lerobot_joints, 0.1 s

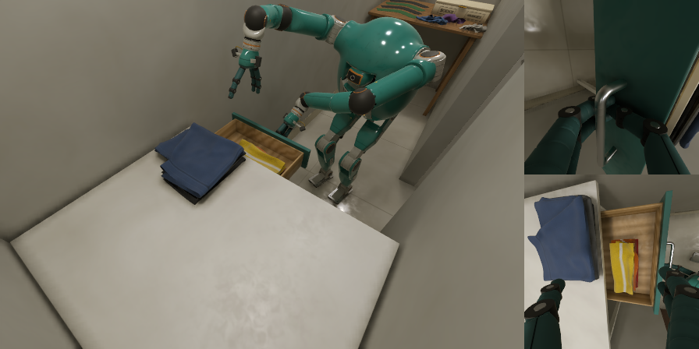R joints 129 45 -76 51 -87 88 22, 709 -130 1010, 28 6 -96, -93 -23 -28, 126, tips 0 -75 146, 12 73 146, -12 74 146. L joints 110 18 -101 91 -148 80 125, 558 -92 717, 74 -1 -67, 66 17 73, 0, tips 0 2 143, 12 -4 146, -12 -5 146. Torso joints 367. Base. Camera 1181 544 1490, -42 -50 -76, -78 63 2
{"right_j1.pos": 129.2, "right_j2.pos": 44.6, "right_j3.pos": -76.0, "right_j4.pos": 51.4, "right_j5.pos": -87.3, "right_j6.pos": 88.4, "right_j7.pos": 22.0, "right_grip.pos": 100, "right_thumb_x.pos": 0.0, "right_thumb_y.pos": -75.3, "right_thumb_z.pos": 145.6, "right_index_x.pos": 11.5, "right_index_y.pos": 73.5, "right_index_z.pos": 146.4, "right_middle_x.pos": -11.5, "right_middle_y.pos": 73.5, "right_middle_z.pos": 146.4, "left_j1.pos": 110.4, "left_j2.pos": 17.7, "left_j3.pos": -100.5, "left_j4.pos": 90.9, "left_j5.pos": -147.6, "left_j6.pos": 80.1, "left_j7.pos": 125.5, "left_grip.pos": 0, "left_thumb_x.pos": 0.0, "left_thumb_y.pos": 1.7, "left_thumb_z.pos": 142.6, "left_index_x.pos": 11.5, "left_index_y.pos": -3.6, "left_index_z.pos": 145.5, "left_middle_x.pos": -11.5, "left_middle_y.pos": -5.0, "left_middle_z.pos": 145.8, "t1.pos": 366.5, "forward.pos": 0.0, "left.pos": 0.0, "turn_left.pos": 0.0}

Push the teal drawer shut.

{"right_j1.pos": 129.2, "right_j2.pos": 44.6, "right_j3.pos": -76.0, "right_j4.pos": 51.4, "right_j5.pos": -87.3, "right_j6.pos": 88.4, "right_j7.pos": 22.0, "right_grip.pos": 100, "right_thumb_x.pos": 0.0, "right_thumb_y.pos": -75.7, "right_thumb_z.pos": 145.4, "right_index_x.pos": 11.5, "right_index_y.pos": 73.9, "right_index_z.pos": 146.3, "right_middle_x.pos": -11.5, "right_middle_y.pos": 73.9, "right_middle_z.pos": 146.3, "left_j1.pos": 110.4, "left_j2.pos": 18.5, "left_j3.pos": -100.2, "left_j4.pos": 89.2, "left_j5.pos": -147.5, "left_j6.pos": 78.1, "left_j7.pos": 123.9, "left_grip.pos": 0, "left_thumb_x.pos": 0.0, "left_thumb_y.pos": -4.6, "left_thumb_z.pos": 139.5, "left_index_x.pos": 11.5, "left_index_y.pos": 4.9, "left_index_z.pos": 142.0, "left_middle_x.pos": -11.5, "left_middle_y.pos": 4.5, "left_middle_z.pos": 142.2, "t1.pos": 366.6, "forward.pos": 0.2, "left.pos": -0.2, "turn_left.pos": 0.0}
